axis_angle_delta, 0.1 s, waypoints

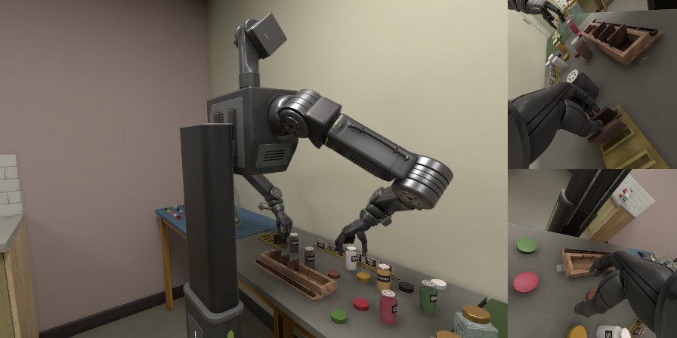R 326 -169 952, 0 0 -100, -68 73 0, 58, tips 13 4 105, 20 74 106, 5 75 105, -8 34 56, -18 33 50. L 388 271 870, 0 8 -100, 0 100 8, 12, tips 13 -27 104, 20 -52 105, 5 -52 105, -8 -34 56, -18 -33 50. Base. Camera -426 -726 1341, 55 83 -11, 83 -56 -3

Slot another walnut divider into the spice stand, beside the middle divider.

right thumb: 0.0 0.0 0.0; index: 0.0 0.0 0.0; middle: 0.0 0.0 0.0; ring: 0.0 0.0 0.0; little: 0.1 0.0 0.0
left gripper: 0.5; thumb: 0.0 -0.5 0.0; index: 0.0 0.4 0.0; middle: 0.0 0.4 0.0; ring: 0.0 -0.1 0.0; little: 0.0 0.0 0.0
base: 0.0 -0.1 0.0
